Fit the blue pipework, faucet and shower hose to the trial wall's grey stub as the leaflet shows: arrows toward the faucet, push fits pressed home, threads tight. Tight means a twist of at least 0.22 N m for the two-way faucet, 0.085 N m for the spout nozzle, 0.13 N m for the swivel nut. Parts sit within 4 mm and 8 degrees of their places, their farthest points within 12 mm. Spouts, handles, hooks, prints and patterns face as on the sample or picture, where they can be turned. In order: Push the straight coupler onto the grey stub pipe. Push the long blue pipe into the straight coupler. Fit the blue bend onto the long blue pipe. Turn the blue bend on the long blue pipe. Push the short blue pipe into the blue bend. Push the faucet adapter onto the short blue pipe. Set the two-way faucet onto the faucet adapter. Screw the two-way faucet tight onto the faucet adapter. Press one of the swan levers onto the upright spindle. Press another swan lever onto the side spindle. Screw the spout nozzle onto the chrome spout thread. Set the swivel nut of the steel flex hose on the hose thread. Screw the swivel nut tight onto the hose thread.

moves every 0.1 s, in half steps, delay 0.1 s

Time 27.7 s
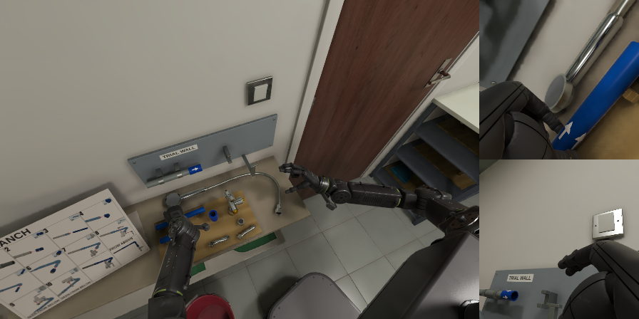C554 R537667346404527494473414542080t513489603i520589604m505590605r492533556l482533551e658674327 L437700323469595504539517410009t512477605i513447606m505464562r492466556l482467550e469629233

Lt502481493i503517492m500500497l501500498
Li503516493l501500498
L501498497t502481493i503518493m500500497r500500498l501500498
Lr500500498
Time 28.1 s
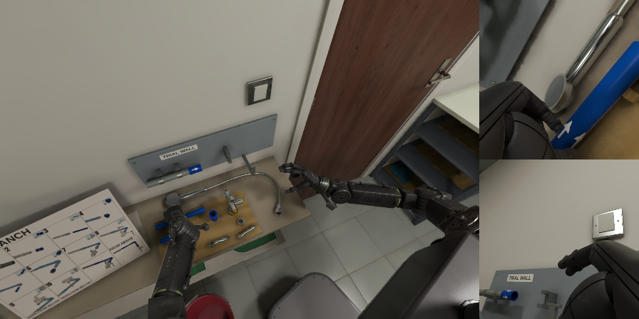C554 R537667346404527494473414542080t513489603i520589604m505590605r492533556l482533551e658674327 L437700323469595504539517410007t513475604i513448605m505463560r492466553l482467548e469629233

Lt501482494m500500497r500500498l500500498
hold
L501498497m500500497r500500498l500500498
hold
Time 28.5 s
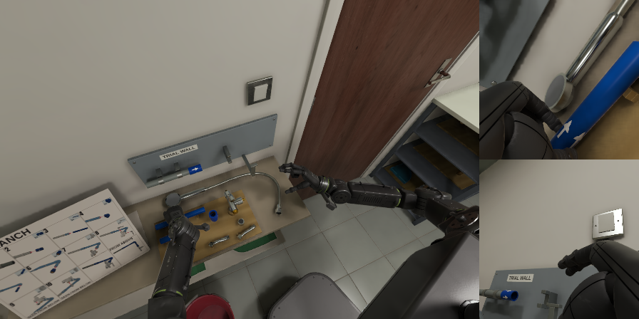C554 R537667346404527494473414542080t513489603i520589604m505590605r492533556l482533551e658674327 L437700323469595505539517410006t512475604i513448605m505463556r492466551l482467546e469629232

hold
L501494497m500499498r500499498l500499498
L502490499
L504480500502498499500
L510470503504498500500
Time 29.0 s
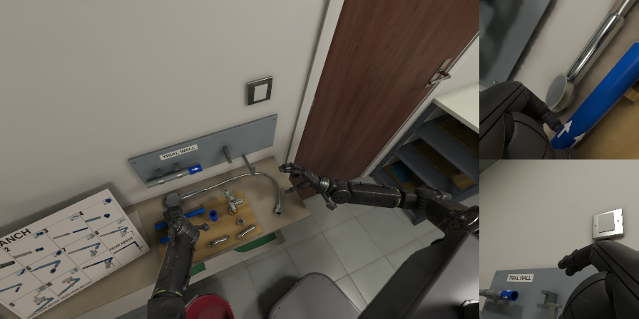C554 R537667346404527494473414542080t513489603i520589604m505590605r492533556l482533551e658674327 L437700322469595505539517410007t512475604i513448605m505462553r492465548l482466543e469629232

L520454507509498505500t502482494r499499499l500499500
L531442513513496510500
L546428523519494514500e497490488
L554420528524494516500e498492494
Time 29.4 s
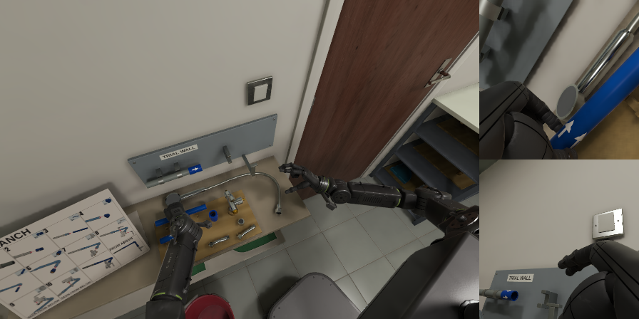C554 R537667346404527494473414542080t513489603i520589604m505590605r492533556l482533551e658674327 L439693324467594508540522411007t512475604i513448605m505462553r491465547l482465543e469627230

L560416532526494517500e499494498
L562416531528494517500e501498508
L565420534530494516500e503498518
L567426538532496515500
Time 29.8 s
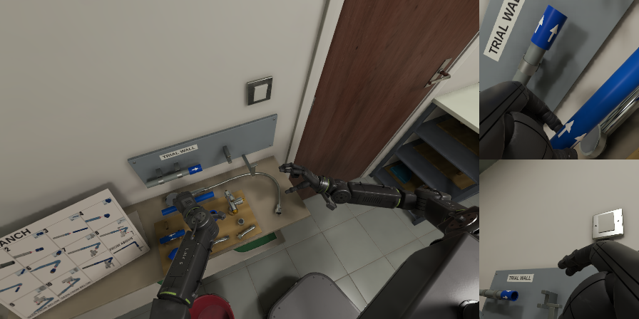C554 R537667346404527494473414542080t513489603i520589604m505590605r492533556l482533551e658675327 L449678330457588520541539417007t512475604i513448605m505462553r491464547l482465543e469626229

L571432543534498514500
L573440548536502514500
L575454552538504513500
L577468557538506515500e518530555
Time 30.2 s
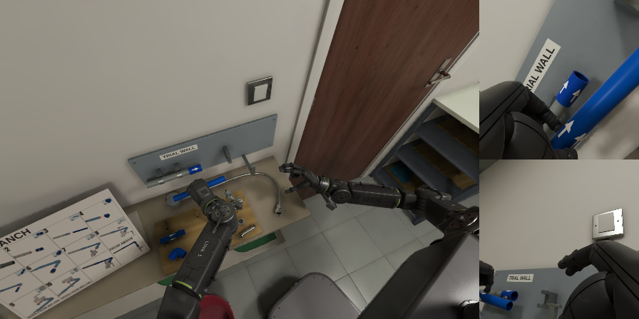C554 R537667346404527494473414542080t513489603i520589604m505590605r492533556l482533551e658675327 L461666338449578536538558428007t512475604i513448605m505462553r491464547l482465543e470627234

L579486563538508515500e526540565
L579500568536510516500e533544571
L571508564532510515500e538550569
L564512556529510514500e538544562
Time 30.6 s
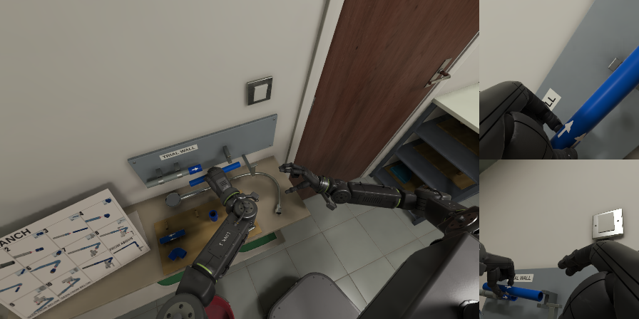C554 R537667346404527494473414542080t513489603i520589604m505590605r492533556l482533551e658674327 L474662349445563555529576442007t512475604i513448605m505462553r491464547l482465543e474633244

L549510541522508513500
L532506526516506509500
L518502512
hold
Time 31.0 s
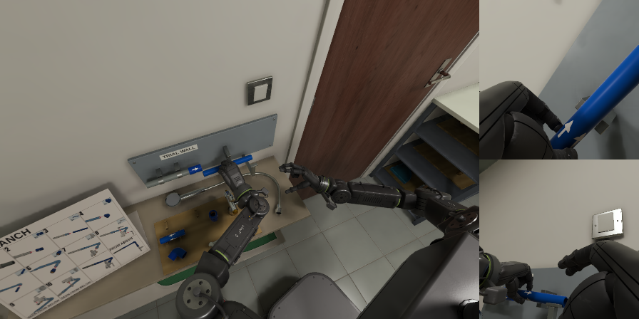C554 R537667346404527494473414542080t513489603i520589604m505590605r492533556l482533551e658674327 L484663358444550566520586453007t512475604i513448605m505462553r491464547l482465543e479640253

L502498499
hold
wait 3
L499498496
Lt503482494r500499500
